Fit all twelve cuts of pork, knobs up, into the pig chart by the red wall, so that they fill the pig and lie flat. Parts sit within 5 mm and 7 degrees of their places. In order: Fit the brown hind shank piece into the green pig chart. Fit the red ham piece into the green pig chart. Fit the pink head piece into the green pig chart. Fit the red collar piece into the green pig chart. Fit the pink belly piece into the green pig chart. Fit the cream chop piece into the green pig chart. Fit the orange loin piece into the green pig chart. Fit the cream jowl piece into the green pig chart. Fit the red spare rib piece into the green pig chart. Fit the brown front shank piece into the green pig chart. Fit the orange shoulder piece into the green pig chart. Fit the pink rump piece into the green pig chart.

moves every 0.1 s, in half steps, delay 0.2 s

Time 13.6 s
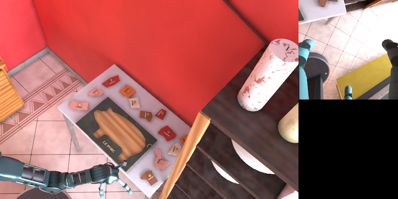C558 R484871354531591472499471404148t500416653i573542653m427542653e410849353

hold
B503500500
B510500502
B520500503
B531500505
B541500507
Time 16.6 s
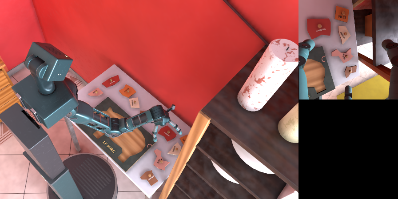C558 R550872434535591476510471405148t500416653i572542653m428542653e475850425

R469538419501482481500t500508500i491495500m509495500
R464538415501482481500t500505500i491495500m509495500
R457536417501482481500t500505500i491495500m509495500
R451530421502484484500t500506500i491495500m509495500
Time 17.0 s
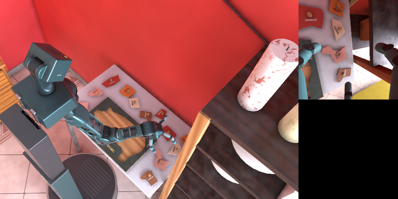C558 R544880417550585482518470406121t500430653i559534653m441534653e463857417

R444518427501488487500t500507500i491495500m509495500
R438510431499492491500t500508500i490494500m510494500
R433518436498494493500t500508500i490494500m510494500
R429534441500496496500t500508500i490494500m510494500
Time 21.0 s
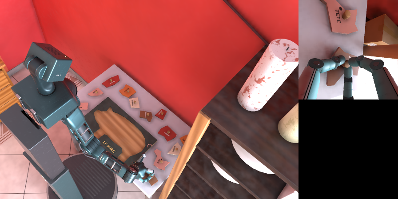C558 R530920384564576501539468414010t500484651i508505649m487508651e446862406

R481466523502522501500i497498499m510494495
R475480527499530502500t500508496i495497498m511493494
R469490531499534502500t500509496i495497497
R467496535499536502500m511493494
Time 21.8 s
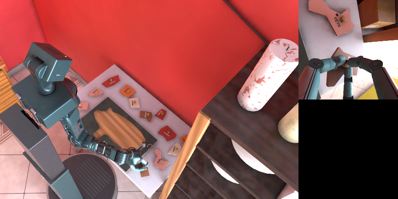C558 R520911394557579476503469405009t500484651i506504648m487507651e429866418

R467500535501538503500m511492494
R467500535501538503500m511492494
R467500535501538503500m511492494
R467500535501538503500m510492493
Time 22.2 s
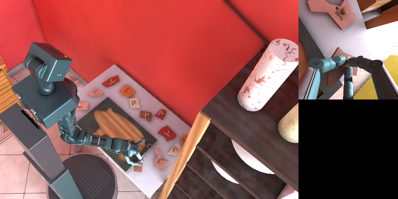C558 R513911400548580463480468407008t500484651i506504648m487507651e418866422

R466500534501538503500m510491493
R466500532501540503500m510491493
R468500533501540503500m510491493
R468502533500538504500m510491493
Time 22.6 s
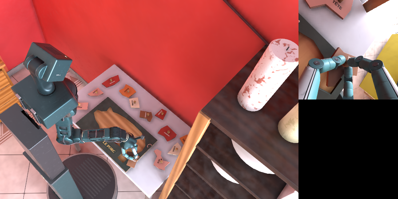C558 R505911408532581450453468418008t500484651i506504648m488507651e413865420

R471502532500536504500m510491493
R475504527501532503500m510491493
R481512521499524502500m509490493
R486518514499516502500t499510495i499499499m509490493
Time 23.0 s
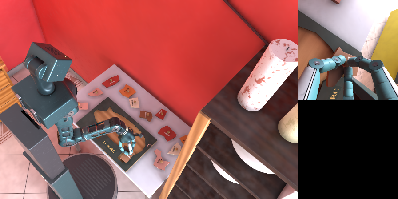C558 R498911415516581444433467433008t500484651i506504648m488507651e414865417

R491522507502508501500t499510495m509490493
R495520502502504501500t499510495m510490493
R497512501t499510495i499499500m510490493
Rt499510495i499499500m510490493
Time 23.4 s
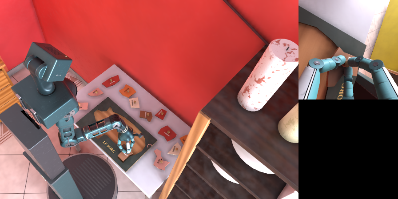C558 R495915417509581443427466440008t500484651i507504648m487507651e416865416

Rt499510495i499499500m510490493
R500500500t499510495m510489493
Rt500498502i500500501m500500501
Rt500493504i506503504m492505505
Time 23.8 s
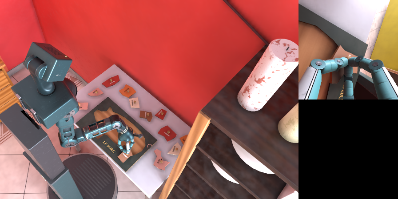C558 R495916418509581443427466441000t500491648i507504648m493504648e416865416

Rt500494503i503502502m495503503
Rt500499500i498499499m501500500
Rt500503499
Rt500504499i496497498m505497498
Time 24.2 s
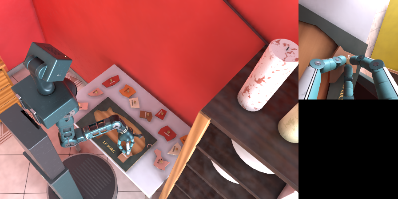C558 R495916418509581443427466441010t500485651i511506651m488507651e416865416

hold
Rt500497502i506503503m495503503
Rt500494502i507504503m493504503
R500500500501500498500t500489502i512507503m489506503
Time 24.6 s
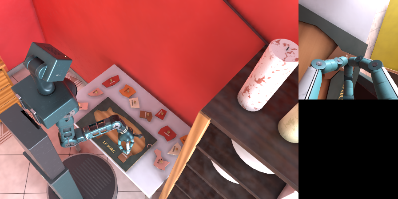C558 R495916417509581443427466441002t500489650i507504649m492504650e416865416

Rt500486501i513508501m487508501
R497500501501498496500t500486500i513507500m488507500
R497498503502496494500t500491500
R497498503502496494500
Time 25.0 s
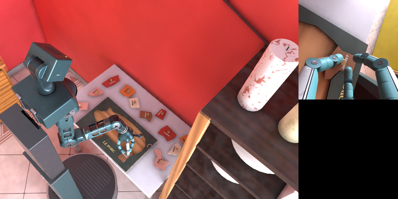C558 R495916417510582443427467440030t500476653i520511652m480511653e415865416

R497500501501498496500
R497500501501498498500
R499500502501498498500
hold
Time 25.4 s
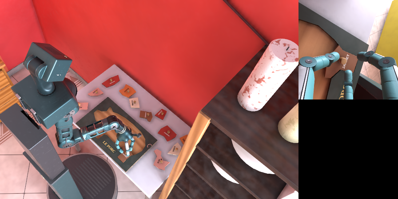C558 R494916418514582444427470438043t500470653i526515652m474515652e413865415

hold
R501506496t500502500i499499500m501499500
R502514494t500508500i494497500m506497500
R502516494t500512500i490494500m510494500
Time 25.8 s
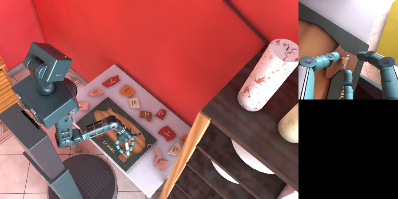C558 R494916418515582445427471438044t500470653i526515652m474515652e412865414

R501514496t500512500i490494500m510494500
R501512498t500505500i491495500m506496500
R500508500t500505500i496497500m505497500
R500504500t500502499i499499499m502499499
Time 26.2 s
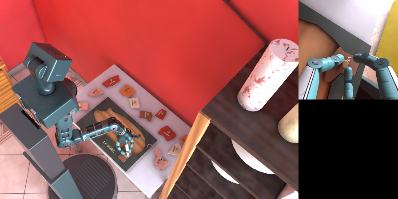C558 R495919417515582445427471438024t500481653i518511652m482510653e412865415

R500502500t500506498i495497497m507496497
Rt500509495i490494494m512493493
Rt500511495i488493494m514492493
Ri492495495m513493493
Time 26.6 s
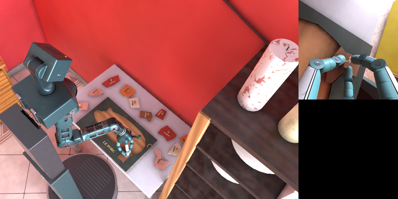C558 R495920417515582445427471438014t500484652i512507651m486508652e412865415

Ri496498498
Ri498499499m513492493
Rt500511495
hold
R498498499
R496500499
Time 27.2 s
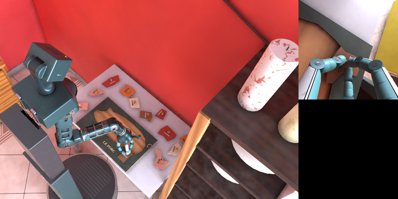C558 R495920417515582445427471438008t500485652i505503647m486508652e412865415

hold
R500502500
hold
Rm513491492
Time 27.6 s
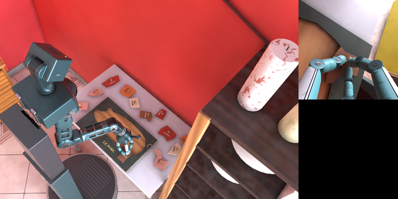C558 R494920417515582445427471438008t500485652i505503647m486508652e411865414

Rm513491492
Rm513491492
Rt500508497i499500500m510493495
R500500500t500503499m503498498
R500498500t500499500i501500500m499500500
Ri501501500m499501500
R500496500t500498499i502501500m499501499
R500484500t500498499i503502500m498501499
R504474501t500494500i507504502m495503500
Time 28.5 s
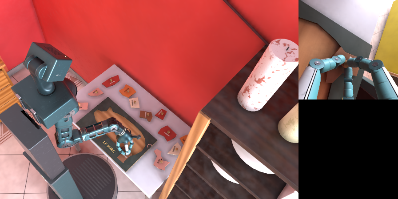C558 R494920417515582445427471438010t500483653i506503647m485509653e411865415

R514466509500498500500t500489501i514508504m491505501
R524466520498494499500t500485501i519511505m487508501
R543474534498492499500t500486500i519511503m488507500
R558486544498490499500
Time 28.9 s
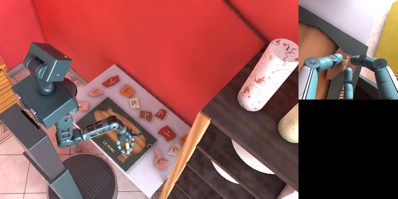C558 R496914418516582445428471437028t500475653i515509650m478512652e413865415

R571494551498486499500t500495500
R577498557496484499500t500498500i503502501m498501500
R580500559497484497500
R578500558499484497500
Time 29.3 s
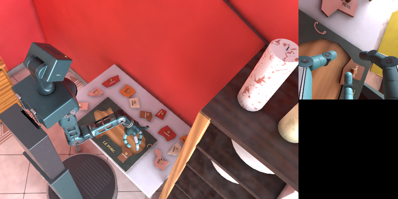C558 R509911428521581445434470431056t500463653i531518652m469518652e424866419

R578500558498484499500
R578500560499484497500
R580500560499484497500
R578500558499484497500
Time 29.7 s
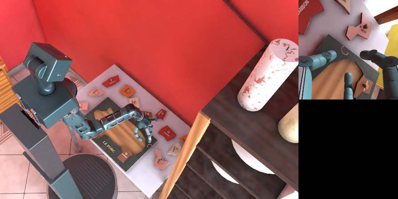C558 R525911439527579445440469426057t500463653i532518653m468518652e440864427

R578500558499484497500
R577500557499484497500
R570500552498486499500
R556502543498488499500
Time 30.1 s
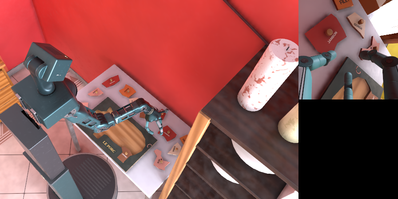C558 R544911453535577448450468419057t500463653i532518653m468518652e455859436

R540502530501490498500
R523502517501494498500
R510500508
hold
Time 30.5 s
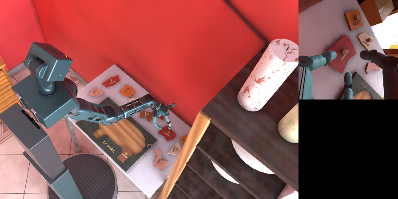C558 R555912461540577450456468416057t500463653i532518653m468518652e467852443

hold
hold
R513520483t500506500i494497500m505497500
R524536471t500511500i490494500m509495500
R526540471t500512500i489494500m510494500
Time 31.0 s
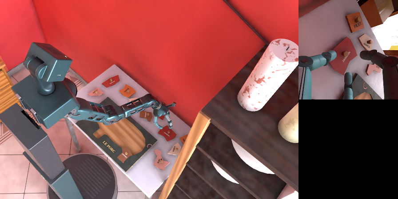C558 R556912462541576450456468416057t500463653i532518653m468518652e468850444

R519536477t500512500i489493500m510494500
R511528487t500512500i489494500m510494500
R504518495t500505500i494497499m509495500
R500508500t500505500i495497499m505497500
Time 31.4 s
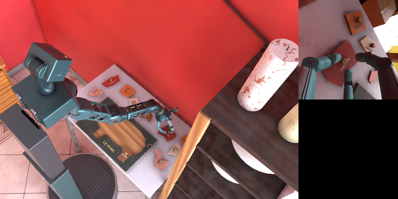C558 R561919456540576450456468416033t500476653i521512653m478513652e474847443

R500506500t500502499m501499499
Rt500506498i493496497m505497497
Rt500508496i489494494m510494494
Rt500510495i487493493m513493493
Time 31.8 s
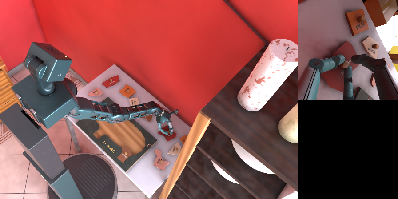C558 R561922456541576450456468416017t500483653i514508652m485509653e476845444

Ri491495495
R499496502t500510496i495497498m513493494
R496478499t500508497i498499500m511494495
R491460496t500506498i500500501m509495496
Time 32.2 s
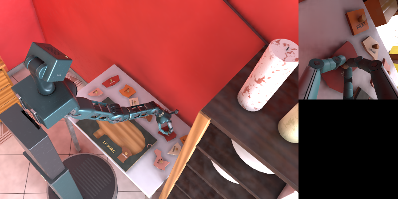C558 R562922455540577450456468416008t500485652i505503648m486508651e476845444

R478452490t500506497i500500499
R463454484t500507497i499500499
R445466475i498499498
R433480468t500509496i496498498m511493494
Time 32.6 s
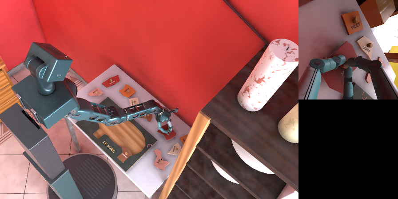C558 R559915455541577450456468416009t500484652i506503649m486508652e470850441

R420490463t500510495i495498497m512493493
R413496458i495498497
R409500457i496498498
R409500457i496499498m512492493
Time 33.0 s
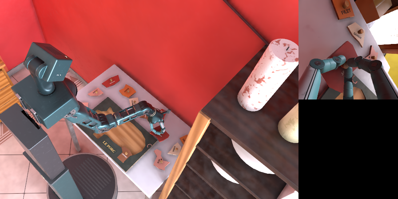C558 R545911448541577450457468416008t500485652i505503648m486508652e454860434

R409500459499504502500
R411500459
R418502462
R429504467i496499498m512492493
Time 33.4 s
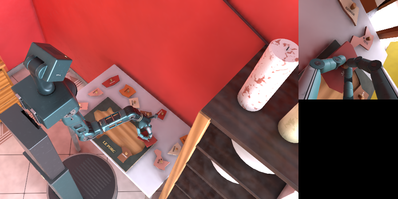C558 R525910439540577450456468416008t500485652i505503648m486508652e435865425

R448512474i496499498m512492493
R464522482i496499498m512492493
R480526490t499510495i496500498m512492493
R491524496t499510495i496500498m512492493
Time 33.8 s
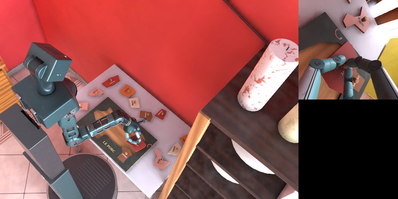C558 R510912432540577450456468416008t500485652i505503648m486508652e420866417

R496514499t499510495i496500498m512492493
Rt499506497i500502501m508494495
R500500500t499506497i500502501m508494495
Rt499507497i500502501m508493495
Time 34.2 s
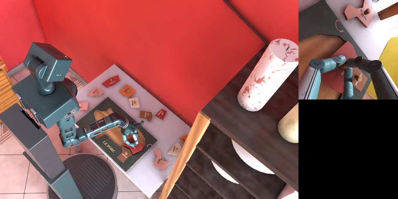C558 R507916431539577450455468416008t500485652i505503648m486508652e417865416

Ri499502500m508493495
R500502500499500497500t499507497i499502500m508493495
R500506500497500497500t499507497i499502500m508493495
R500510500t499507497i499502500m508493495
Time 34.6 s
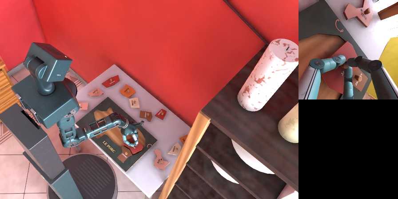C558 R507916431539577450456468416009t500485652i506503648m486508652e417865416

R501512498t499507497i499502500m508493495
R498510493501502498500t499507497i498501500m508493495
R499508491t499507497i498501500m508493495
R498508495500502500500t499507497i498501500m508493495
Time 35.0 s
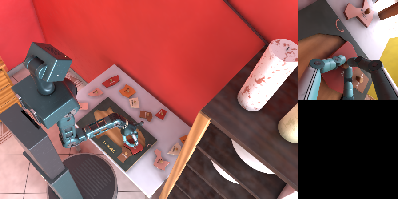C558 R507918431540576448455467417009t500485652i506504649m486508652e417865416

R499508497t499507497i498502500m508493496
Ri498502499m508493495
Rt499508496i498501499m509493495
Rt499509496i496500498m510492494
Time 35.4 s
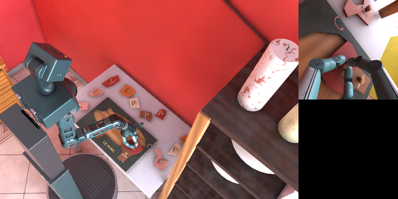C558 R507920430540576448454468417009t500484652i506503649m486508652e417865415

Rt499510495i495500497m511491493
Rt499508496i495500498m509493495
Rt500503499i499500500m503498499
R501498498t500499500i501501501m499500500
R501496498t500498500i502501501m499501500
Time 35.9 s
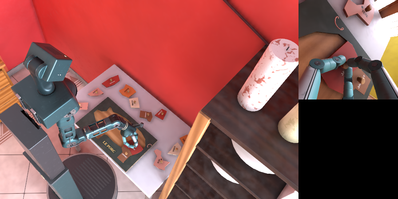C558 R507920430540576448454468417008t500485652i505503648m486508651e417865416

R501494498t500498500i503502501m499501500
R500486500t500498499i503502500m498501499
R503476499t500495500i508505501m495503500
R513466494500502500500t500489500i514508502m490506500
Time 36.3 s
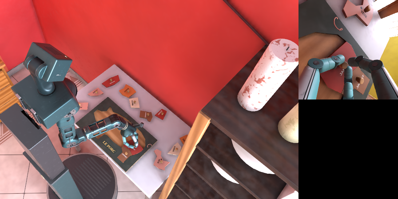C558 R507919429540575448454468417012t500482652i507504649m484509652e417865415

R528464489500504500500t500485501i519511503m486508501
R548474482500506500500t500486501i518510503m487507501
R564486473500508500500t500491500
R577494467502510501500i507504501m496502500
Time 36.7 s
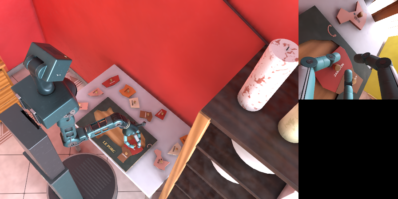C558 R510913428539576448453468418036t500472652i519511651m476514652e419866417

R584498466502512501500
R585500462499512502500
R583502463500510500500
R575502467500510500500
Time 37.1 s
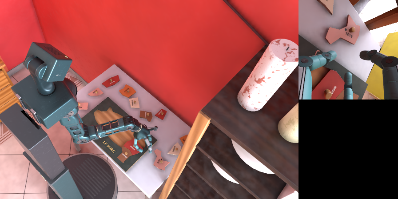C558 R527911420534576445446468422057t500463652i532518653m468519652e432866422

R562502472500508500500
R543500482500506500500
R525500490
R510500495
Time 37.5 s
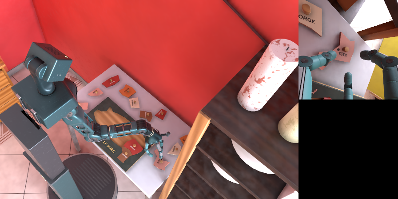C558 R541912414530576443441467426057t500463652i532518653m468519652e448863423

hold
R500500500
hold
R501504496t500503500i497498500m502499500
R508518484t500508500i492496500m507496500
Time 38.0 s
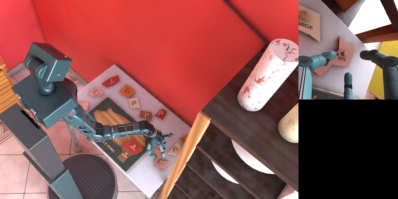C558 R544912412529576442440468426057t500463652i532518653m468519652e452862424

R517532472t500512500i489494500m510494500
R517538468t500512500i489494500m510494500
R513536473t500512500i489494500m511494500
R508528486t500511500i490494500m511494500
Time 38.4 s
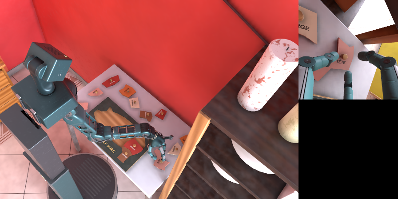C558 R546915409529576442440467427044t500470652i526515653m473516653e453861423

R504518495t500503499i496498498m504498498
R500510500t500506497i491495495m508495496
Rt500501500i499499500m501499500
R500502500t500505499i495497499m506497499
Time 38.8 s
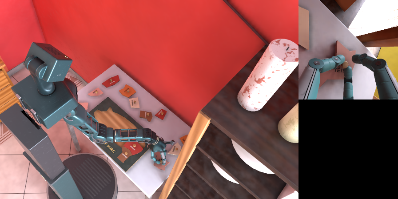C558 R548921405529576442440467427019t500483653i515509653m484509653e456860422

Rt500508497i492495497m510494496
Rt500510495i488493493m514492492
Ri491495495m513493493
R499496502t500510496i496498498
